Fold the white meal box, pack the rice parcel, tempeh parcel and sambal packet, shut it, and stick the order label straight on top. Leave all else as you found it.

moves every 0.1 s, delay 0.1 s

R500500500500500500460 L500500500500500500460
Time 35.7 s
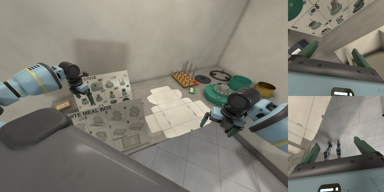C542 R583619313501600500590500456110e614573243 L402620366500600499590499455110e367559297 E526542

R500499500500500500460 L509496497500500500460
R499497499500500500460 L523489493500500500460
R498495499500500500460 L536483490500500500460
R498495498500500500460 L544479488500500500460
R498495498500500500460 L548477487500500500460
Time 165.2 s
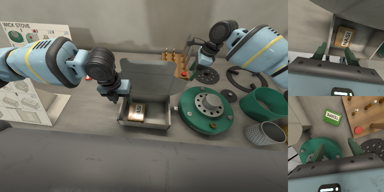C558 R555604345482598496521508597074e603554281 L466604304516599498598484490060e381547290 E505558

R475507500501482502500 L452493503499500489500e446498450
R476507501502482502500 L454493503499500490500e456496451
R476508501502481502500 L461493502499500491500e467496457
R475509500501481502500 L469495501499500493500e477497466
R477509500501481503500 L483498501
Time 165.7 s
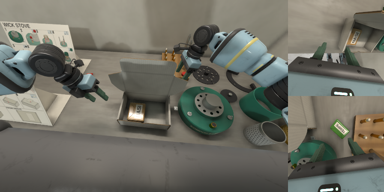C558 R541608346480598491486506599074e594557286 L444600305534594496594466490060e360545266 E505558

R479510501501481503500
R484514501502481503500e485503506
R488517501502481502500
R493520500502481502500 L500500500
R497523499501482502500
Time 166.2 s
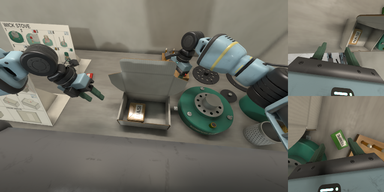C558 R533615346479597487455502589074e588559288 L443600305534594496593466490060e359545265 E505558

R500521500501485502500
R501515501501489501500
R500508500501494501500
R500503500
hold
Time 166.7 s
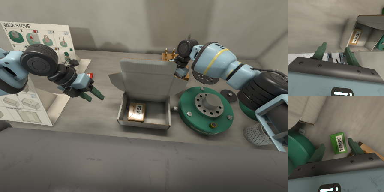C558 R533623346479596484437500578074e584563289 L443600305534594496594466490060e359545265 E505558

hold
R496508500500499500496
R493517500500498499500
R495521500
R498518500500500500496
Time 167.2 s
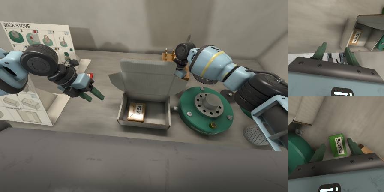C558 R531628346480597483436500577070e582565289 L443600305534594496594466490060e359545265 E505558

R500515499
R500511500500500500496
hold
R500502500500500500496
hold
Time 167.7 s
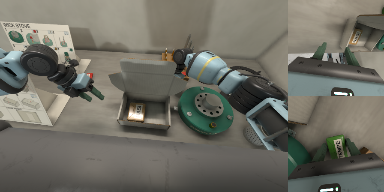C558 R531634346480597483436500577058e579568289 L443600305534594496594466490060e359545265 E505558

R500500500500500500496
hold
R500499500500500500496
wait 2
R500500500
R500491500 L497502505500503501519
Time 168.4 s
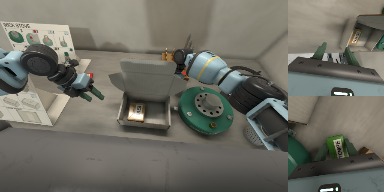C558 R531634346480597483436500577054e579568288 L443600305534594496594466490060e359545265 E505558

R500475500 L491505514501508502500
R502459499500502500500e514479502 L486508522501513504500
R506450497500504500500e520475501 L483510527501517506500
R509446496500506500500e522475498 L482511530501518507500
R511445495499508501500e520477497 L481511531501518506500
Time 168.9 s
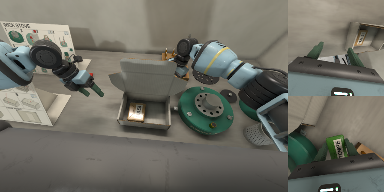C558 R533615345480597485439500579054e588558288 L437604315526596491591472470079e363546272 E505558

R511444495499509501500e518476496 L481510531501518506500
R511446494499509500500e516476496 L480511530501519507500
R511446493499509500500e514476496 L480511531502519507500
R511446491499509500500e513476495 L481511531502519506500
R509449484500509500500e517477492 L481511531501518506500
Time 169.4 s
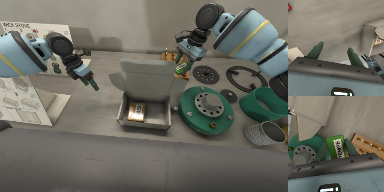C558 R539586342477597488454500589054e596545286 L426610332511598486578483440079e371548281 E505558

R507455473500510500500 L481511530501518507500
R505467460499510500500 L481511530502519507500
R501478451499509501500 L481510531502519507500
R496492447498509501500 L480511531501518507500
R489503447498510500500 L481511531501518506500
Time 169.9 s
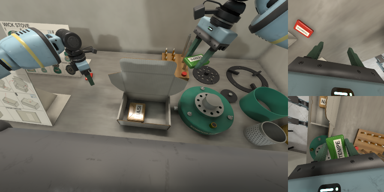C558 R542567323475597493470499595054e610541277 L416615348495599487555491417079e382549290 E505558

R481514451499510500500e516506486 L481511531502519506500
R474524457499510500500e506508494 L480511531502519507500
R469531466499509500500e496512503 L481511530502518507500
R465537474499508500500e489516509 L481511531501519507500
R463540482499509500500 L482510528501517506500
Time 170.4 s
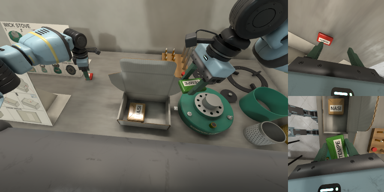C558 R532576302475597497487500599054e613544274 L407621363482598492528497404079e391551296 E505558

R464542491499509500500 L486507523502514504500
R466545499500509500500 L491506515502509503500
R468544507501509500500 L496502507501504502500
R473540510501508500500
R479533510500506500500 L500500500
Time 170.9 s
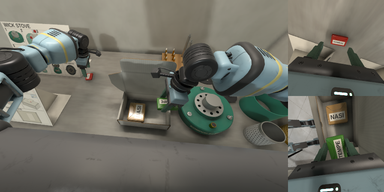C558 R511601299475597501505500600054e599559283 L401625373474597498507500400079e401554300 E505558

R487521508500504500500
R494509504
hold
hold
R501514500e501503499 L499506496500499500496
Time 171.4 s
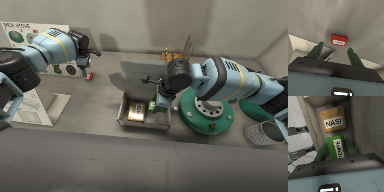C558 R506609302474597502510500599054e596562284 L401625373474597498507500400079e401554300 E505558

R501529500 L499511493500498500500
R500538500 L499515494
R500539501501500501500 L500514497
R501534500 L500513498
R501526500 L500511499500499500496
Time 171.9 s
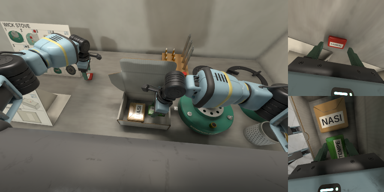C558 R506623302474597502510500600054e595569282 L401630371474597498509500400075e399556299 E505558

R500519499 L500508500
R500514500 L500507500500500500496
R500507500
R500502500 L500501500500500500496
hold
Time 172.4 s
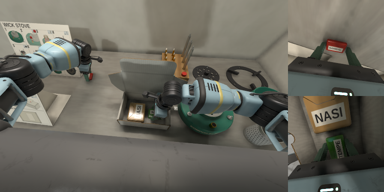C558 R506632302474596503510500600055e595574280 L401634371474597497509500400063e401559299 E505558

R500501500500500500515 L500500501500500500496
hold
L500500500500500500497
hold
L500500500500500500497
